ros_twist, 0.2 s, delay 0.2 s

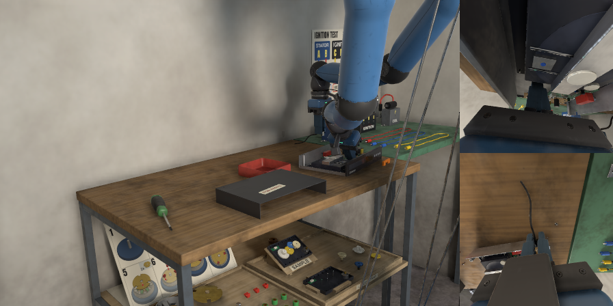R 620 -273 91, -1 0 -100, 16 -99 0, 11. L 430 -214 24, 10 -57 -82, 99 16 0, 0. Base. Camera -465 1035 427, 76 -61 -24, -63 -77 -4

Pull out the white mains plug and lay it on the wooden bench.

right_twist: {linear: {x: 0.003, y: -0.001, z: -0.115}, angular: {x: 0.00, y: 0.00, z: 0.00}}
right_gripper: {position: 0.000}
left_twist: {linear: {x: 0.000, y: 0.000, z: 0.000}, angular: {x: 0.00, y: 0.00, z: 0.00}}
left_gripper: {position: 0.000}
cmd_vel: {linear: {x: 0.000, y: 0.000}, angular: {z: 0.00}}
